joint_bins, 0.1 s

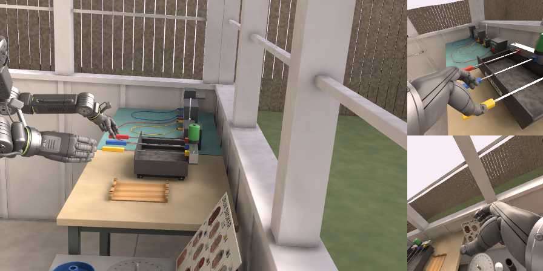R joints -25 64 23 122 103 -30 41, 462 -283 397, 24 91 -34, 97 -26 0, 64, tips 13 1 105, 18 78 106, 3 78 105, -10 78 102, -23 79 90. L joints -15 42 12 104 4 -68 106, 436 535 168, 50 -1 -86, -2 -100 0, 43, tips 12 -12 104, 20 -67 105, 6 -67 106, -9 -34 55, -18 -33 50. Torso joints 930. Base. Camera 695 -1350 753, 6 96 -29, 100 -4 7

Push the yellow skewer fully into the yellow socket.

128 128 128 128 128 128 128 205 128 128 128 128 128 128 128 128 128 128 128 128 128 128 128 123 128 132 133 129 127 128 152 128 127 128 128 129 128 128 130 128 128 128 128 128 128 128 128 128 128 128
